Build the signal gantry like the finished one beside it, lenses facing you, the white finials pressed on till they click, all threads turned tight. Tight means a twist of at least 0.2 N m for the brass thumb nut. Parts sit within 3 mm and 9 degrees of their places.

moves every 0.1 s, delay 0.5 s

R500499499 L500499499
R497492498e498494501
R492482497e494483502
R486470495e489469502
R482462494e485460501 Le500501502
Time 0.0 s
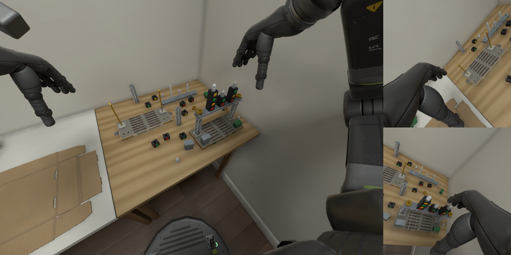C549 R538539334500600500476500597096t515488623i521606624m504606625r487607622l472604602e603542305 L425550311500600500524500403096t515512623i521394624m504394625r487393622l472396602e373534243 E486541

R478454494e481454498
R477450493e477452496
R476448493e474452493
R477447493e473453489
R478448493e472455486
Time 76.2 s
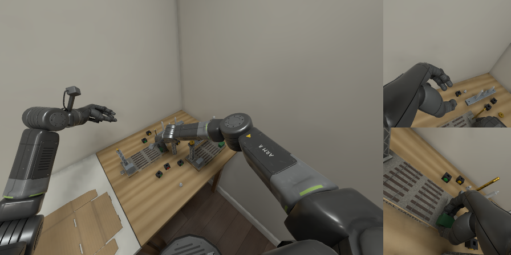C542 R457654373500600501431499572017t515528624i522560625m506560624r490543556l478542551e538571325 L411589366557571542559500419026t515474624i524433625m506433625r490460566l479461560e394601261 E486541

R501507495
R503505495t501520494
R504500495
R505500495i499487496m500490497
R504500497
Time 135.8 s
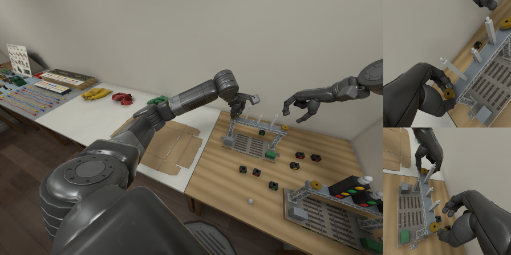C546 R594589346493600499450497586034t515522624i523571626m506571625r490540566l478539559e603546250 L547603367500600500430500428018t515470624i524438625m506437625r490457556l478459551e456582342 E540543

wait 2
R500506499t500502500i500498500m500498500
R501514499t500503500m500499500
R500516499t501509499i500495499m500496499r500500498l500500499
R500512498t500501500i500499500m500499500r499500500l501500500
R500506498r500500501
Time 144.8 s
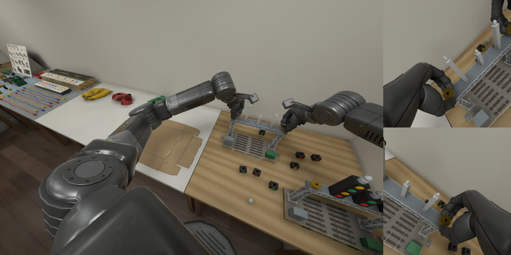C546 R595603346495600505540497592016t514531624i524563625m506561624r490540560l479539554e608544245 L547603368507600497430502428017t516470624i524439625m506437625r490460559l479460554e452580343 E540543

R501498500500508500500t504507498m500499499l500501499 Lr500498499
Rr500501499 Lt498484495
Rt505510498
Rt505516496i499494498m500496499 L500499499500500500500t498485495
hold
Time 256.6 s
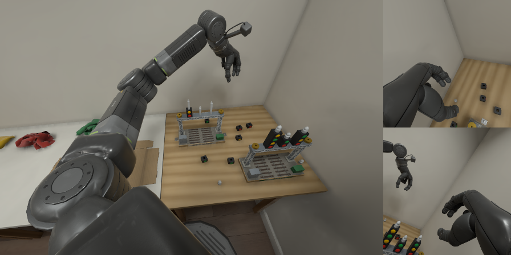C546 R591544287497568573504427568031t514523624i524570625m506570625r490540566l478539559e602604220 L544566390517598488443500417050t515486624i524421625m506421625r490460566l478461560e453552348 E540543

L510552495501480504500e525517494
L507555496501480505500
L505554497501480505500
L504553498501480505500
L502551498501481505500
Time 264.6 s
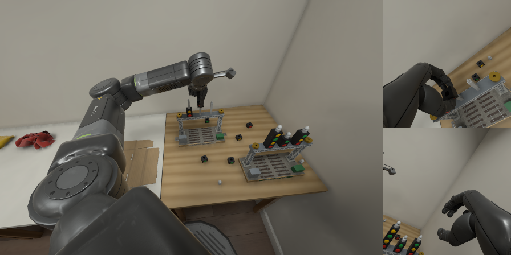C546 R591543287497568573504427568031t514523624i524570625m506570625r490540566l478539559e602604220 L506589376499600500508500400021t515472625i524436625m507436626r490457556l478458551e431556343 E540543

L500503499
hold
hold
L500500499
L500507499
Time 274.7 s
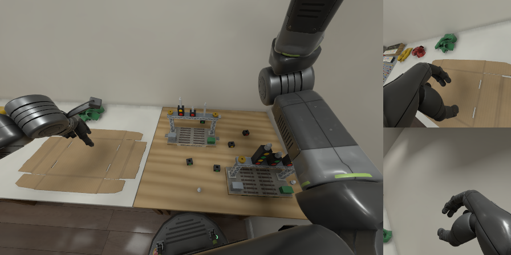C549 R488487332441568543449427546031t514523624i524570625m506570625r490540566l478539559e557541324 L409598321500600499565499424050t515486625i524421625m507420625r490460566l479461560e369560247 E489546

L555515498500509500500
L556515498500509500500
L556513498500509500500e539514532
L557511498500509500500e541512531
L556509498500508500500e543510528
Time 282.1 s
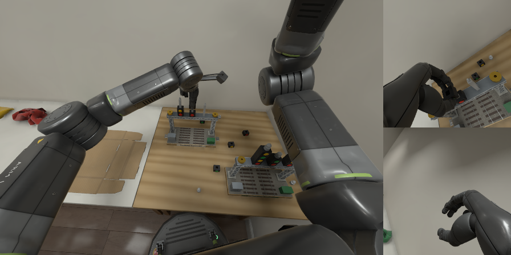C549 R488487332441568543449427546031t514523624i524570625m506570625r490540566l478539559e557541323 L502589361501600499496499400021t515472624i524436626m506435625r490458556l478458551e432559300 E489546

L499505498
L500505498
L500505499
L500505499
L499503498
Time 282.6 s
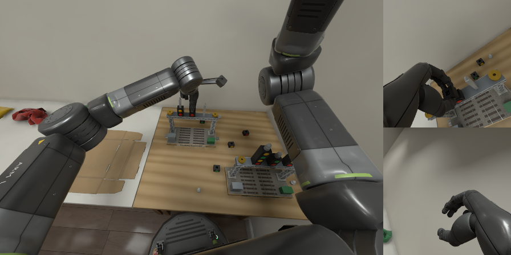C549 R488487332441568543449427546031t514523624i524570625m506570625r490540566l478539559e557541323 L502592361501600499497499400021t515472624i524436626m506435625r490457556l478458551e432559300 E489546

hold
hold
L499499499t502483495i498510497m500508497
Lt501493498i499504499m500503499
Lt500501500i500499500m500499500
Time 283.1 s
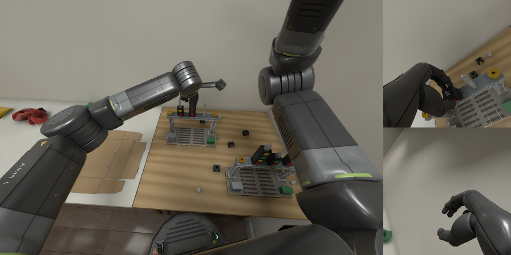C549 R488487332441568543449427546031t514523624i524570625m506570625r490540566l478539559e557541323 L502595361500600499496499400021t515472624i524436625m506435625r490457556l478458551e432561300 E489546

Lt500501500
Lt500501500i500498500m500498500
L499497499t500502500i500498500m500498500
L499488499t500504500i500495500m500495500
L499476498t500506500i500494500m500494500r500500503l500501502
L500464496500502500500t500504500m500496500r500502506l500502506
L501458490500504500500r500501504l500502504
L502467473500505500500r500502505l501502504e493483500
L503482455501506500500i499500500r500502504l501501503
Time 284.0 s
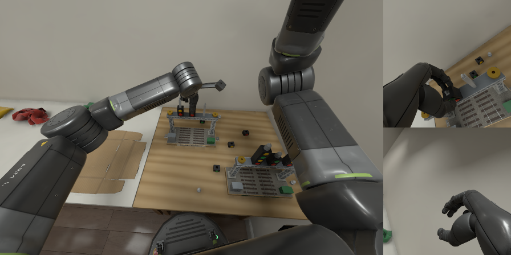C549 R488487332441568543449427546031t514523624i524570625m506570625r490540566l478539559e557541323 L502595361500600499496499400027t515474624i524433626m507432625r490457556l478458551e431561300 E489546

L503498446500506500500
L504509445500506500500r500500502
L504520447499506500500l500500501
L504527450499506500500r500500501
L504533452499506500500e492520495
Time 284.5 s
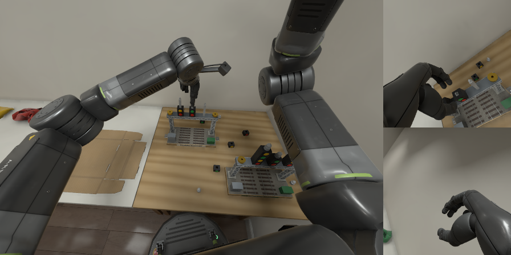C549 R488487332441568543449427546031t514523624i524570625m506570625r490540566l478539559e556541323 L503580356500600499492499400037t515479624i524427626m507427625r490459562l478461556e431554301 E489546

L504535454500506500500
L504536455500506500500
L503537456500506500500
L503537457499506500500
L503538458499506501500
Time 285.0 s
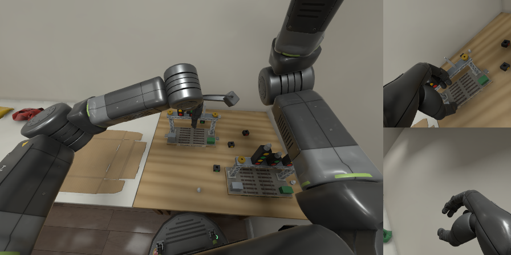C549 R488487332441568543449427546031t514523624i524570625m506570625r490540566l478539559e557541323 L505586330500600500481500402037t515479624i523427626m507427625r490460565l479461559e424560299 E489546

L503539460500506501500e503523494
L503539462500506500500e503523493
L503536467500505500500e503522493
L502531474500504500500e502519492
L501526483500503500500e500515493
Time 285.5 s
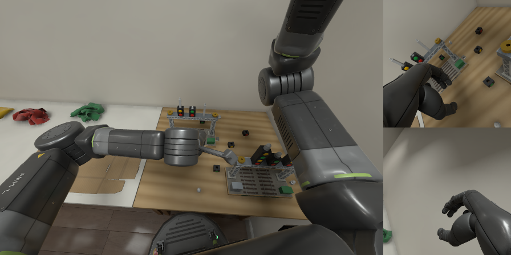C549 R488488332441568543449427546031t514523624i524570625m506570625r490540566l478539559e557542324 L507605308500600500471500404037t515479624i523427626m507427625r490460566l479461559e423572296 E489546

L501521490e498511495
L500512496
L500504498
hold
hold
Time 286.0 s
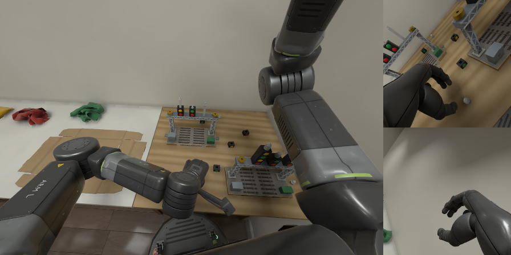C549 R488487332441568543449427546031t514523624i524570625m506570625r490540566l478539559e557541324 L509624291500600500462500407037t515479624i523427626m507427625r490460566l479461559e425583292 E489546

L500508500t500497500i500504500m500503500
L501516500t500495500i500506500m500505500
L500521500t500495500i500506500
L500520499t500496500i500506500m500505500
L500515499t500496500i500506500m500505500
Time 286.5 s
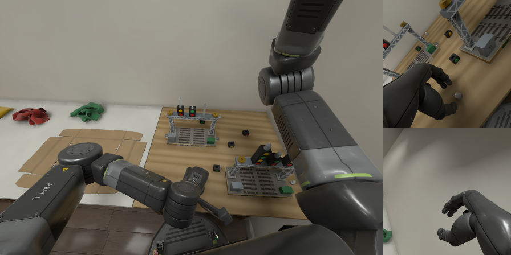C549 R488487332441568543449427546031t514523624i524570625m506570625r490540566l478539559e557542324 L509630288500600500461500408037t515479624i523427626m507427625r490460566l479461559e424587291 E489546

L500509499t500496500i500506500m500505500
L500504499t500496500i500506500m500505500
Lt500496500i500506500m500505500
Lt500496500i500507500m500505500
Lt500495500i500507499m500505500
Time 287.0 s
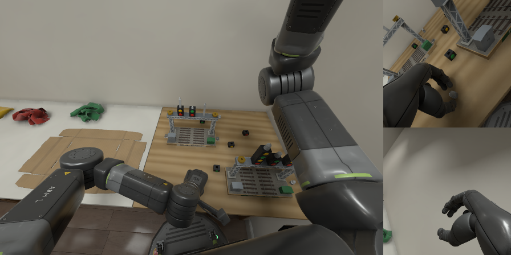C549 R488487332441568543449427546031t514523624i524570625m506570625r490540566l478539559e557542324 L509638289499600500461500408026t515474624i523434626m507432625r490460566l479461559e424590288 E489546

Lt500500499i500502499m500505500
Lm500505500
Lt501496499i499503499m500501499
Lt501490499i499506499m499501499r500500499l500499500
Lt501486497i499507498m499503498r500500497l501499498
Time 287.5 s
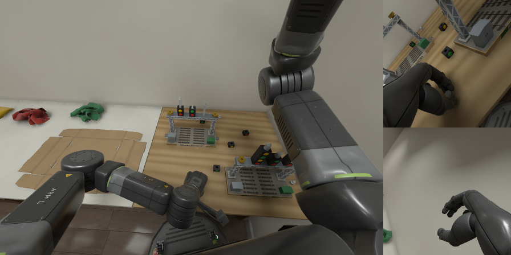C549 R488487332441568543449427546031t514523624i524570625m506570625r490540566l478539559e557542324 L509640288500600500461500408012t515469625i524443626m507440625r490460566l479461559e423592288 E489546

hold
Li498508498m500505498r500500497l501499497
L500493500t502488497r500500497
L500482500i498508497r500500497l500500498e501490506
L499469504m500506497r500500497l500500498e501483510
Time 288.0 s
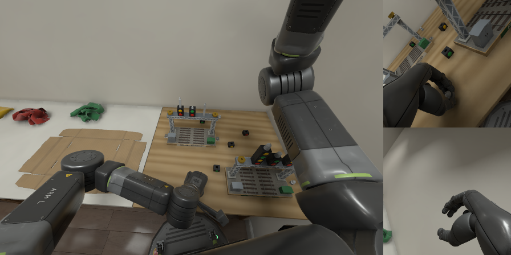C549 R488487332441568543449427546031t514523624i524570625m506570625r490540566l478539559e557542324 L509640288500600500461500408009t515469625i524445626m507444625r490460566l478461559e423592288 E489546

L499458510t502487496r500500497l500500498e499477513
L498453518l500499498e497473513
L497448523t503486496r500499498l500499498e496469512
L497449526l500499498e494469511
L497449529i498508497e494467510
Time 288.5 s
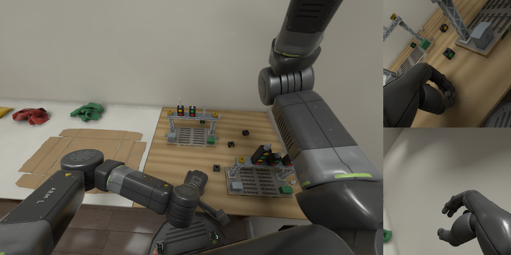C549 R488488332441568543449427546031t514523624i524570625m506570625r490540566l478539559e557542324 L509638289500600500461500408007t514467625i524446626m506444625r490460561l479460555e424590289 E489546

L496452533r499499499l500499499
L496454536t503485495i497508497m499506497
L496459540r500499499
L495465545i497509497r500498499
L494473550
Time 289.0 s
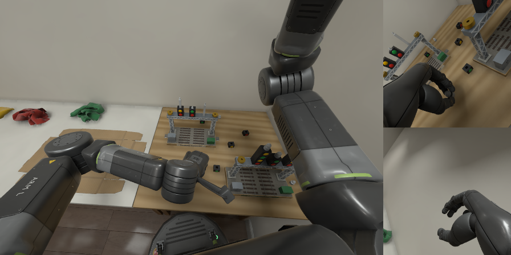C549 R488488332441568543449427546031t514523624i524570625m506570625r490540566l478539559e557542323 L508614298500600500461500408007t514467625i525446626m507444625r490459558l478459552e422576295 E489546

L494481554i498510496
L494487556e502489502
L495491556e505490503
L495491555
L495490554
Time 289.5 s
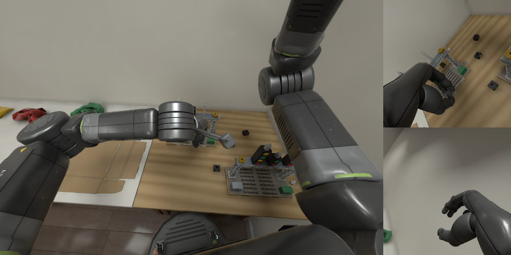C549 R488487332441568543449427546031t514523624i524570625m506570625r490540566l478539559e557541323 L507592318499600500461499408007t514467624i524445626m506444625r490458556l478458551e420562297 E489546

L495492544
L496496532
L498504517
L499511506
L500513500
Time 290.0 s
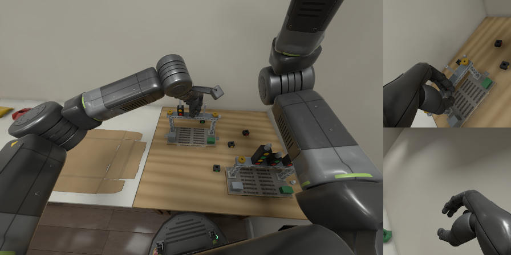C549 R488487332441568543449427546031t514523624i524570625m506570625r490540566l478539559e557541323 L504585347500600499461499408007t514467624i524446626m506444625r490457556l478458551e422556298 E489546

hold
hold
hold
L499499499
L499500499
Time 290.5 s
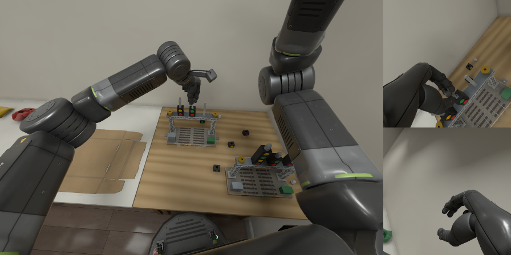C549 R488487332441568543449427546031t514523624i524570625m506570625r490540566l478539559e557541323 L502586361500600499461499408007t514467624i524446626m506444625r490457556l478458551e427556300 E489546

L499502499500501500500
L500504498
L500505498
L500504499
L500504499
hold
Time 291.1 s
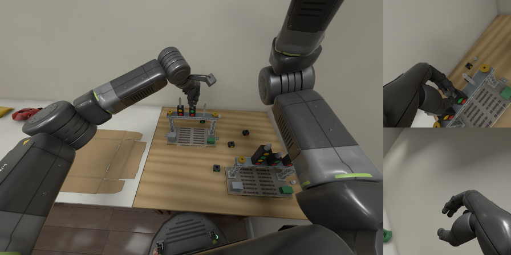C549 R489487332441568543449427546031t514523624i524570625m506570625r490540566l478539559e557541323 L502588361500600500461500408007t514467624i524446626m506444625r490457556l478458551e426557299 E489546

hold
L499499498
hold
hold
hold
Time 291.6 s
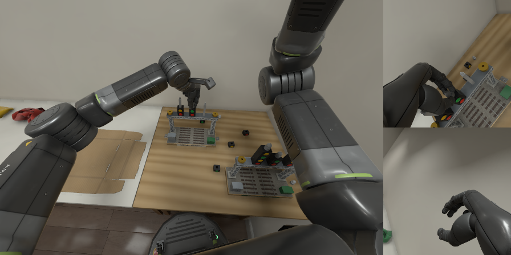C549 R489487332441568543449427546031t514523624i524570625m506570625r490540566l478539559e557541323 L502591361500600500460500408007t514467624i524446626m506444625r490457556l478458551e426559299 E489546

R499487498 Lt502490497i498506497m500504498
R499474498 L499498499t500498500i499502500m500501500
R499463498 Lt500501500i500499500m500499500
R499461498e499466493 Lt500501500i500499500m500499500e501500500
R499473498e503476494 L500498498t500502499i500499499m500498499
R500489498 L500496498t500502500i500498500m500498500
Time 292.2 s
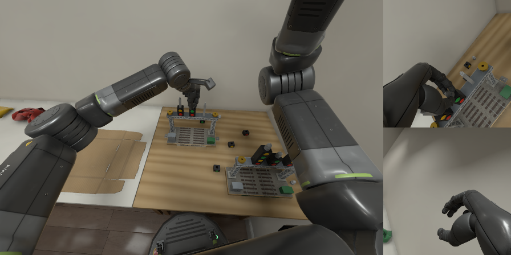C549 R489487332441568543449427546031t514523624i524570625m506570625r490540566l478539559e557541323 L502591361500600500460500408007t514467624i525446626m506444625r490457556l478458551e426559299 E489546

L500488499t501506500i500491499m500493500r500501502l500501501
L500477499t501511500i499483499m500486500r500500504l501502505
L501463497500498498500t501515500i499481499m500483500r500501504l500501503e502478502
L503457491500495497500t500513500i499485500m500486500r500502506l501502505
L511466475499494496500t500507500r500502505l500501504
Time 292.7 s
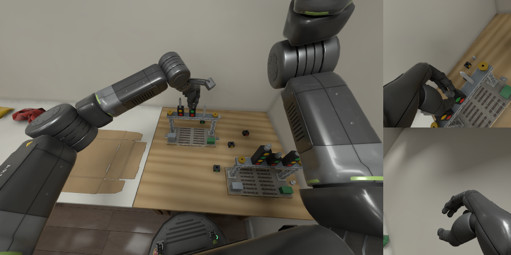C549 R488472332441569543449427546031t514523624i524570625m506570625r490540566l478539559e556528321 L502590361500600500460500408012t514469624i525443626m506441625r490457556l478458551e426559299 E489546

L520486460499494496500r500501504
L524507453499494495500r500500502
L523523456499493495500r500500502l501500501
R499499499 L520535459498493495500
L518540463498494495500e505525499
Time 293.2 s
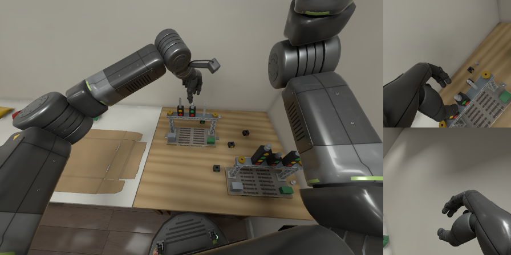C549 R489472332441568543449427546031t514523624i524570625m506570625r490540566l478539559e556527320 L503576359502600500464501407048t515485624i524422625m506422625r490459562l479460556e427552300 E489546

L517542465498494495500e505526498
L517543466499494495500
L517544467499494495500
L516546467499494495500
L515546469499494496500
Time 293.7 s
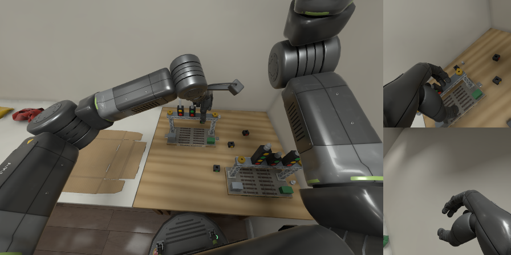C549 R489473332441568543449427546031t514523624i524570625m506570625r490540566l478539559e556528321 L515584338511599499475501403051t515486624i524420625m506421625r490460566l479461559e428557300 E489546

L514545471499494496500e511531490
L512541475499494496500e509528490
L509535481499495496500e507524490
L505530487
L502523493500499499500
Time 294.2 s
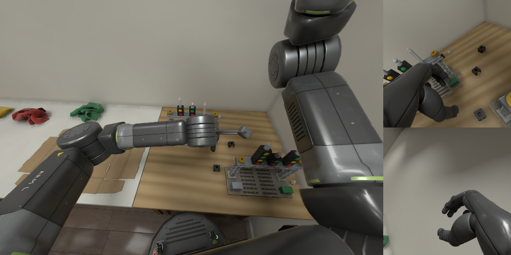C549 R489472332441568543449427546031t514523624i524570625m506570625r490540566l478539559e556527321 L524607321520598498486501401051t515486624i524420625m506421625r490460566l479461559e432573298 E489546

L500513497
hold
hold
hold
hold
